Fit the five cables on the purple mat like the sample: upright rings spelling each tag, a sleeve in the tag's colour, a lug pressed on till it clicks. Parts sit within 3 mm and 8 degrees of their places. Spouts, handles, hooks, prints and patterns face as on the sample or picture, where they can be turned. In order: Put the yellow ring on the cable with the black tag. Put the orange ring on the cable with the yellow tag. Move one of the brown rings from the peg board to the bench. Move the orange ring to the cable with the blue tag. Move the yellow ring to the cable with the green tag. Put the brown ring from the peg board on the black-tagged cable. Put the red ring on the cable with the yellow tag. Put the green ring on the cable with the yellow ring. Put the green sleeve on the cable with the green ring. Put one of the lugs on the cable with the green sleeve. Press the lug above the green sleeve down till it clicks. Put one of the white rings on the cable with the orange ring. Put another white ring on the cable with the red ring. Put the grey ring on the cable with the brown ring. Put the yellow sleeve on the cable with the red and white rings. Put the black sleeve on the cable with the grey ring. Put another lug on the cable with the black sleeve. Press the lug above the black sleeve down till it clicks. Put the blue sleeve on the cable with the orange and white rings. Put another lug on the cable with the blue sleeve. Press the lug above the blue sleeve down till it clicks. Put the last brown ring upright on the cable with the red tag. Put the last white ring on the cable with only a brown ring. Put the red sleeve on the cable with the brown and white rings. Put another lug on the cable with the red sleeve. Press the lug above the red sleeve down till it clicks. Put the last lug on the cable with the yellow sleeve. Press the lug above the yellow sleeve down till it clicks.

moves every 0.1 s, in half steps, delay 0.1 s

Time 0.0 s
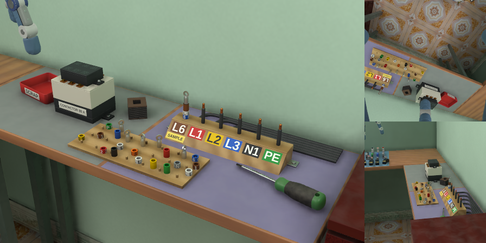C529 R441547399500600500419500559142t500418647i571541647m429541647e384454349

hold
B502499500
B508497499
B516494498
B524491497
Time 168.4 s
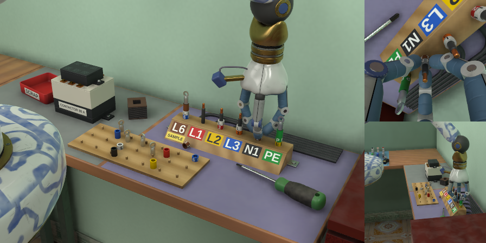C529 R542614455500600500532500595012t500486645i512507645m488507645e485502427

R500454500t500499501i501500501m499500501
R497438499t500498501m498501501
R494438499i502501501
R474458493m498501501
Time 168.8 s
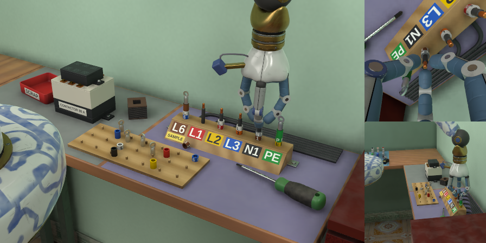C529 R542606455500600500532500595014t500485646i513508646m487507646e483497426

R451484486t500499501
R425508479500502500500
R409522473
R402528472498502501500
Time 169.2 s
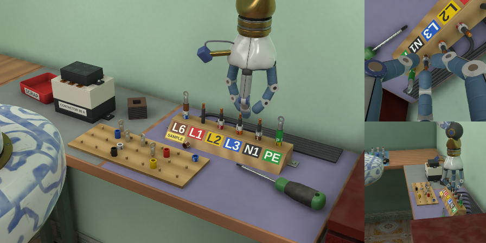C529 R533602453500600501532499595017t500483647i514508646m486508646e476489424

R402532472
R402536472
R402536472500502500500
R404536471
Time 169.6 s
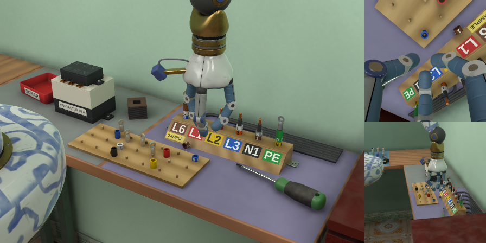C529 R513609447500600500533500594017t500483647i514508646m486508647e469482423

R407536474
R424532477
R442524483
R467512490
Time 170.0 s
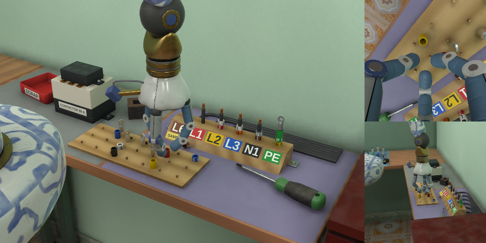C529 R494616441501600500534499594017t500483647i514508646m486508647e465480423

hold
hold
hold
hold
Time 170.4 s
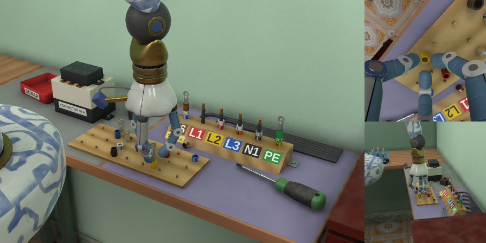C529 R490618440501600500534500594017t500483647i514508646m486508647e465480424

R500510500500502500500
R500520500
R500522500
R500516500
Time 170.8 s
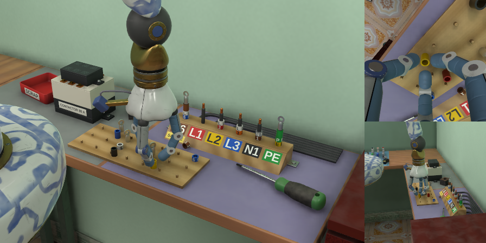C529 R490621440500600500535500594017t500483647i514508646m486508647e466481425

R500510500
hold
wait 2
Rt500506500i497498501m504498500
hold
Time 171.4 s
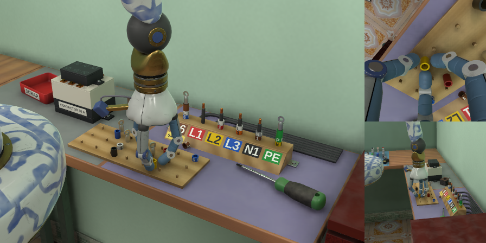C529 R490622440500600500535500594017t500483647i514508646m486508647e468483425

Rt500506500i496498500m504497500
Rt500506500i495497500m505497500
Rt500502499i498499499m502499499
hold
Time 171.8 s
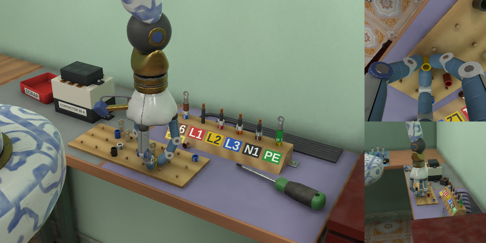C529 R490622440500600500535500594010t500488648i512507647m488507647e468483425

hold
R500496500
R500492500t500501499
R500488500
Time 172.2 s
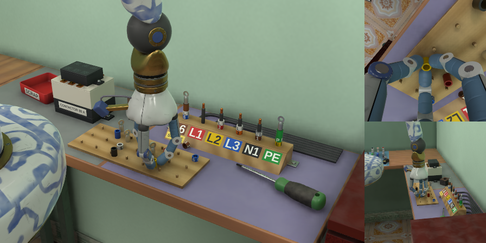C529 R490622440500600500535500594010t500488647i512507647m488507647e468483425

R508482505500498500500
R521472515500492500500e481488500
R537462529498482501500
R550458542498470501500
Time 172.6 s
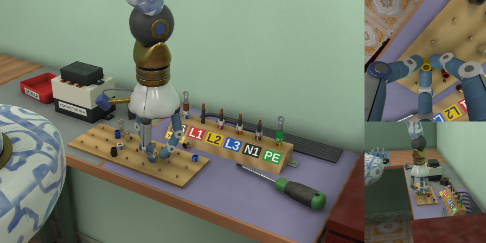C529 R492618441500600500532500595010t500488647i512507647m488507647e465481425

R560458545500462500500
R563460547500460500500
R564462549500460500500
R566466551500460500500
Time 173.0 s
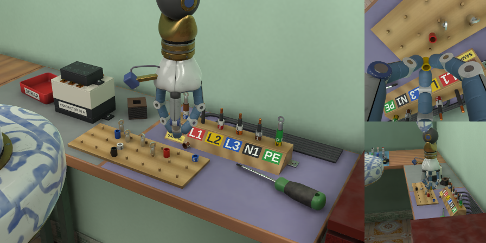C529 R503609450500600500508500600010t500488647i512507647m488507647e465480424

R566468551502460499500
R564470549502460499500
R560480545500466500500
R550494537500476500500
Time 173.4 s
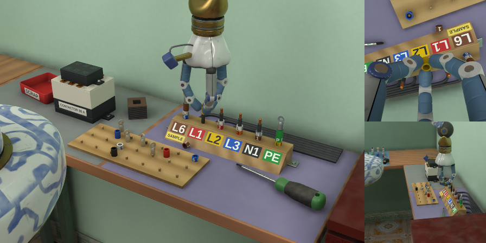C529 R517602461500600500479500598010t500488647i512507647m488507647e471484424

R533504526502486499500
R515504512
hold
hold
